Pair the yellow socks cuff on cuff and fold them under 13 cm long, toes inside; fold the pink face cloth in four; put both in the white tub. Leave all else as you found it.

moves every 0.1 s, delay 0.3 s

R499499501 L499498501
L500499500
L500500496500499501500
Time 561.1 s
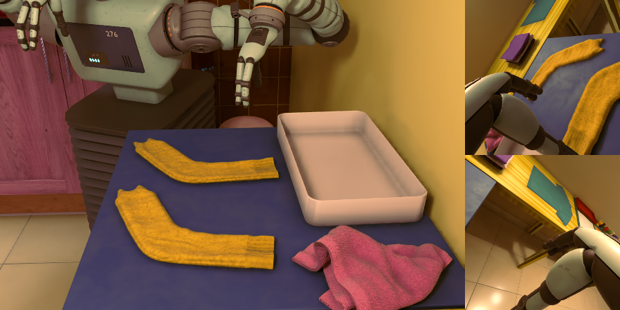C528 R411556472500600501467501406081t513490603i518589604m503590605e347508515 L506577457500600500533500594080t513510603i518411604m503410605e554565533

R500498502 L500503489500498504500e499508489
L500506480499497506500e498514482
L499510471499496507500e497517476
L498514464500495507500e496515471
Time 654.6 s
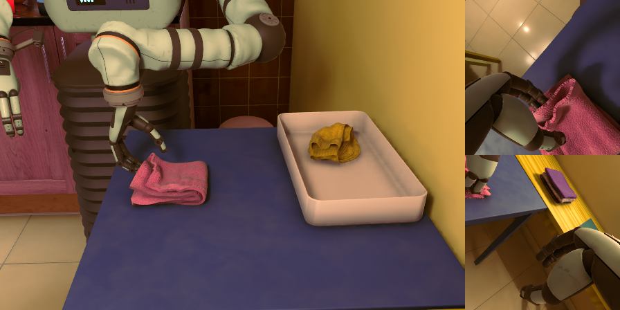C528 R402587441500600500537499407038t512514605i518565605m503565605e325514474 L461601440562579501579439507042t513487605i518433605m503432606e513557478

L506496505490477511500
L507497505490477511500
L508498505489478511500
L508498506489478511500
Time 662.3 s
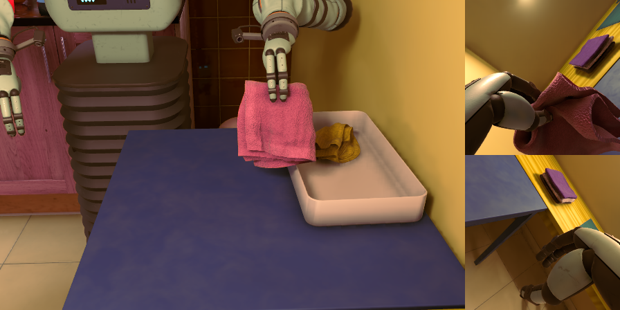C528 R402587442500600500537499407038t512514605i518565605m503565605e325514474 L519570432505588453505547588005t513458603i519441606m503440605e555557535

L544505486494500499500
L532513490496500499500
L520521494
L511527499
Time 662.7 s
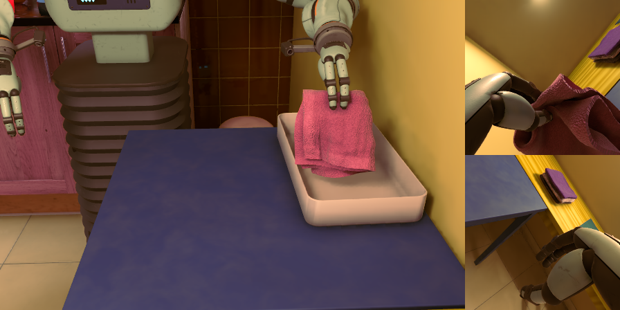C528 R402587442500600500537499407038t512514605i518565605m503565605e325514474 L541571424506583445506555583005t513458603i519441606m503439605e557552539

L506528505
L502525514
L501521521
L500520523
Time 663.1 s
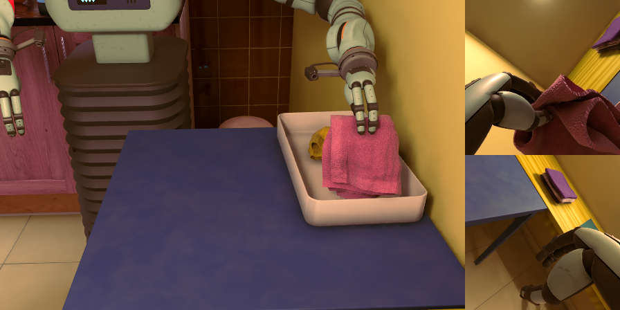C528 R402587442500600500537500407038t512514605i518565605m503565605e325514474 L550582422506582443506557582005t513458603i519441606m503439605e557553539

L499520521503500500500
L499521518508499499500
L500522516513499499500
L500522514516499499500
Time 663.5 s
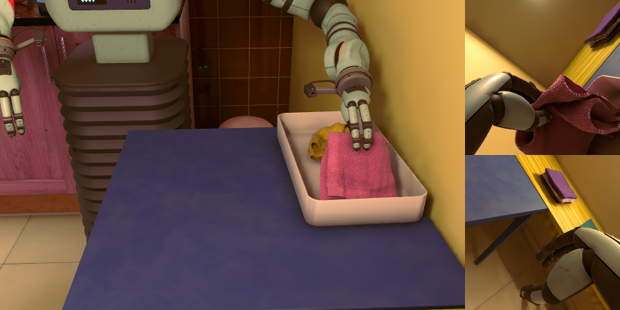C528 R402587442500600500537499407038t512514605i518565605m503565605e325514474 L551592430506582443506556582005t513458603i519441606m503439605e555559546

L499522513516498500500
L499519511514498500500
L500516510511499499500
L500508506507500500500
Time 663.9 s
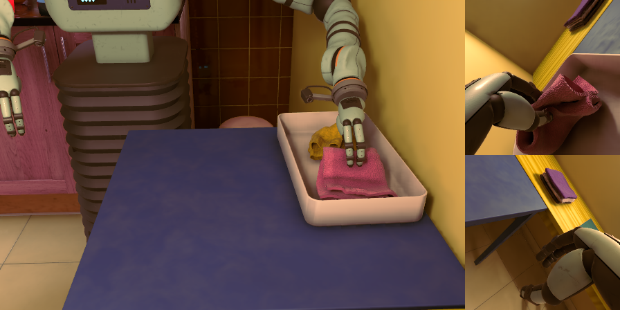C528 R402587442500600500537500407038t512514605i518565605m503565605e325514474 L551603437508592461505539592005t513458603i519442605m503440605e556555547

L499501503
hold
hold
hold
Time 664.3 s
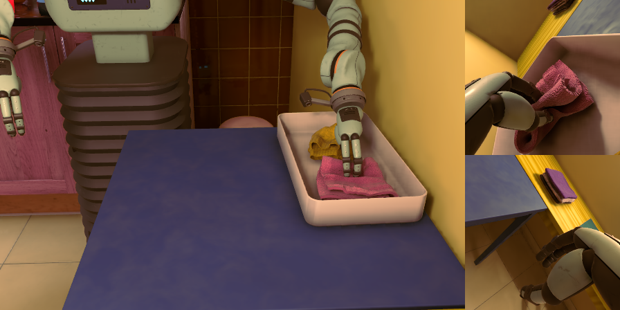C528 R402587442500600500537499407038t512514605i518565605m503565605e325514474 L551610441508596474504526596005t513459603i519442605m503440605e558551545

hold
L498498500
L497499500
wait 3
Lt505471481i498523491m500512496
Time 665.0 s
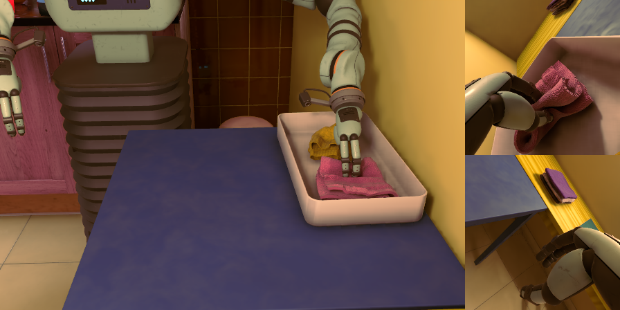C528 R402587442500600500537499407038t512514605i518565605m503565605e325514474 L551610441508596474504526597005t513459603i519442605m503440605e558552544

Lt502493495i498510497m500504499
Lt500521501i498495500m500494500
Lt500530501i499489500m500491500
Lt501530500i499487500m500490500
Li500488500m500495500
Lt500507500
Lt500500501i500499500
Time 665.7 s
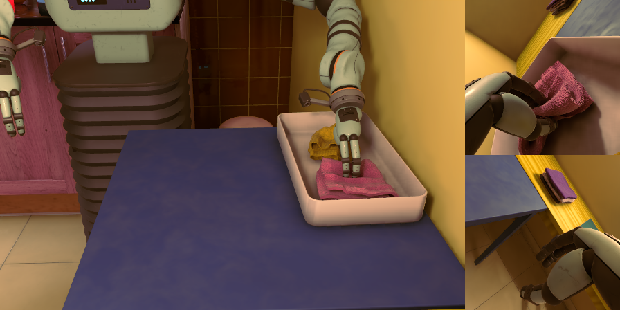C528 R402587442500600500537499407038t512514605i518565605m503565605e325514474 L551610441508596474504526597024t512474604i518439605m503436605e558552544

Lt500498500i500502500
Lt500498500i500503500
hold
hold
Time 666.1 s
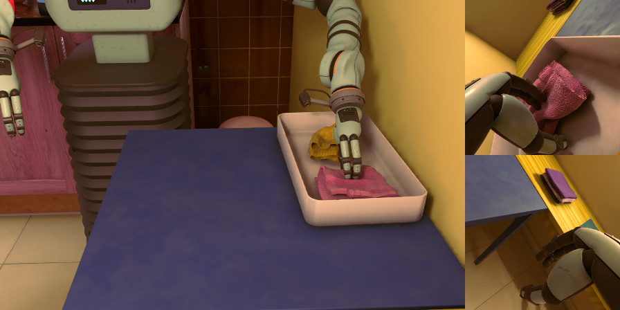C528 R402587442500600500537499407038t512514605i518565605m503565605e325514474 L551610441508596474504526597050t513492604i518428605m503431605e558552544

L499492504
L499483510
L499474516501499499500
L499469521502499499500
L498466525504498498500
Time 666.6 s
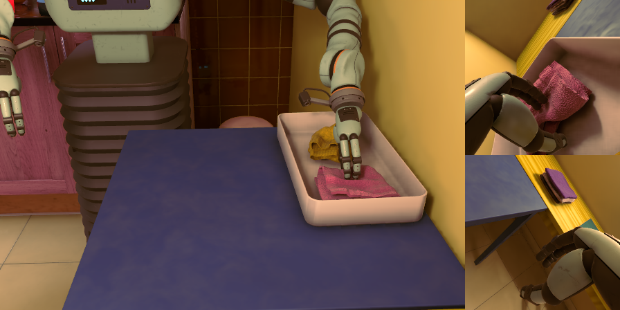C528 R402587442500600500537500407038t512514605i518565605m503565605e325514474 L551609441508596474504526597046t513490604i517431605m503431605e558551545

L497463528507496497500
L496466526507496497500
L496475520506497498500
L498484513504498498500
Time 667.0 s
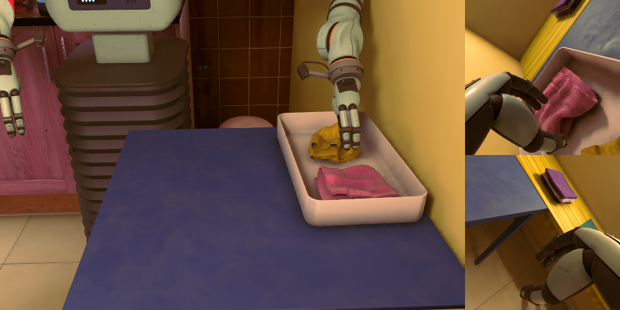C528 R402587442500600500537499407038t512514605i518565605m503565605e325514474 L551596450510597477502523597046t513490604i517431605m503431605e560537552

L500492506
hold
hold
hold
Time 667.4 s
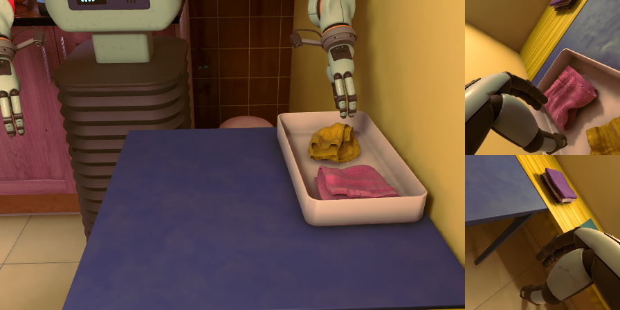C528 R402587442500600500537499407038t512514605i518565605m503565605e325514474 L549586458515598486498514599046t513490604i517431605m503431605e560525557

L501498511504500500500
L503498521509499501500
L505498529514498501500
L506498533516497500500
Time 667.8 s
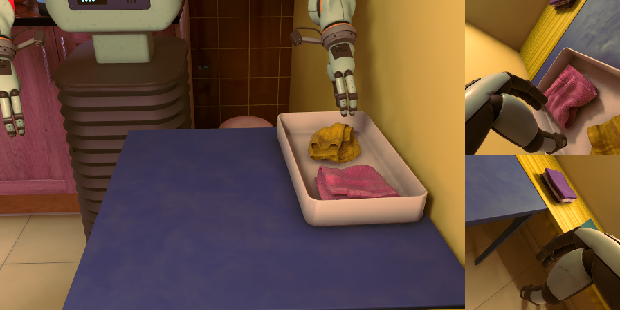C528 R403587442500600500537500407038t512514605i518565605m503565605e325514474 L550585459515598486498514599046t513490604i517431605m503431605e560525557

L505498529514498500500
L504498520510499500500
L502498510
L500499504
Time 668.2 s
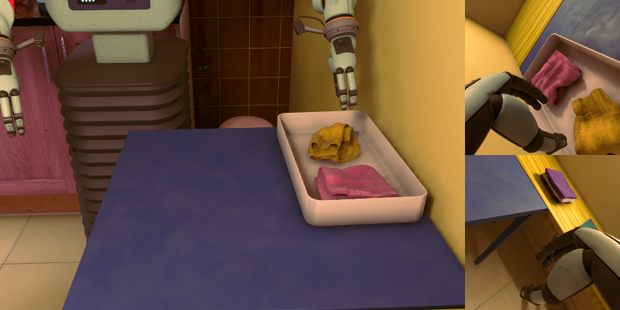C528 R402587442500600500537499407038t512514605i518565605m503565605e325514474 L552585471514599505495496600046t513490604i517431605m503431605e559522562

hold
hold
hold
hold
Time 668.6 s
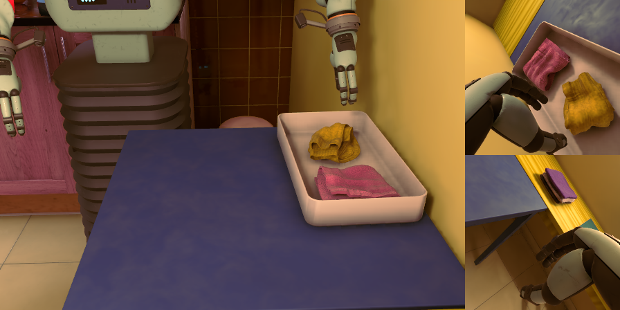C528 R402587442500600500537500407038t512514605i518565605m503565605e325514474 L553585476513598514495487599046t513490604i517431605m503431605e559521564

hold
hold
hold
hold
